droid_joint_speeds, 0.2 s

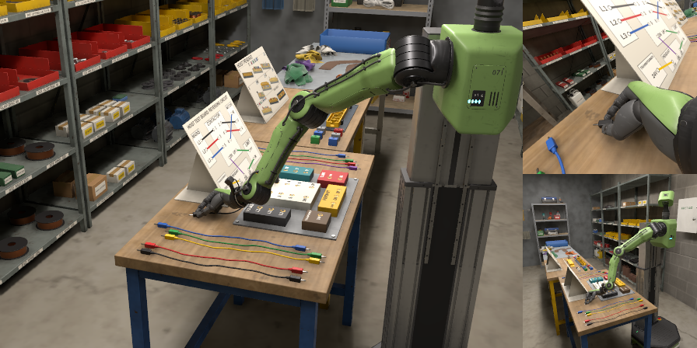R joints -46 48 54 -51 -152, -85 -746 816, 17 -76 -62, -97 -23 0, 1, tips 15 34 124, 19 56 126, 6 44 67, -10 41 59. Torso joints 802. Base. Camera 1580 -429 1676, -92 -7 -40, -8 100 1

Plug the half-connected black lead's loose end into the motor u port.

[-0.10, 0.04, 0.12, -0.09, 0.11, 1.00, -0.001, -0.015, 0.005, -0.005, 0.015, 0.005, 0.000, 0.000, -0.009, 0.000, 0.003, -0.007, 0.000, 0.000, 0.000, 0.00]
